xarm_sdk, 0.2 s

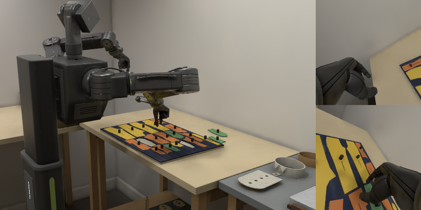R 469 18 911, 0 0 -100, 86 51 0, 16, tips 12 19 105, 13 59 105, 5 36 62, -8 33 55, -18 33 50. L 458 320 1121, 0 0 -100, -96 -30 0, 16, tips 12 -20 104, 12 -59 106, 6 -37 63, -8 -34 55, -18 -33 50. Base. Camera -525 -1407 1432, 55 80 -24, 82 -57 0
right.set_servo_cartesian([469.3, 18.3, 911.5, -180.0, -0.1, 120.9])
right.set_gripper_position(168)
right.move_thumb(12.0, 19.1, 105.0)
right.move_index(12.6, 58.9, 105.4)
right.move_middle(5.3, 36.5, 62.3)
right.move_ring(-8.0, 33.4, 55.2)
right.move_little(-17.9, 32.8, 49.6)
left.set_servo_cartesian([457.8, 320.4, 1120.6, 179.8, -0.2, -72.8])
left.set_gripper_position(166)
left.move_thumb(12.3, -19.5, 104.5)
left.move_index(12.3, -59.1, 105.6)
left.move_middle(5.6, -36.5, 62.6)
left.move_ring(-8.3, -34.2, 55.3)
left.move_little(-18.1, -33.3, 49.5)
base.move(0.0, 0.0, 0.0)

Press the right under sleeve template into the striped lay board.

right.set_servo_cartesian([508.7, -31.4, 910.9, -180.3, 0.4, 100.4])
right.set_gripper_position(173)
right.move_thumb(12.2, 18.4, 105.0)
right.move_index(12.0, 59.0, 105.4)
right.move_middle(5.3, 36.5, 62.4)
right.move_ring(-8.0, 33.5, 54.7)
right.move_little(-17.8, 32.8, 49.7)
left.set_servo_cartesian([457.8, 320.4, 1120.7, 179.8, -0.2, -72.8])
left.set_gripper_position(164)
left.move_thumb(12.4, -19.4, 104.5)
left.move_index(12.2, -59.1, 105.6)
left.move_middle(5.5, -36.6, 62.7)
left.move_ring(-8.3, -34.3, 54.8)
left.move_little(-17.3, -33.3, 49.1)
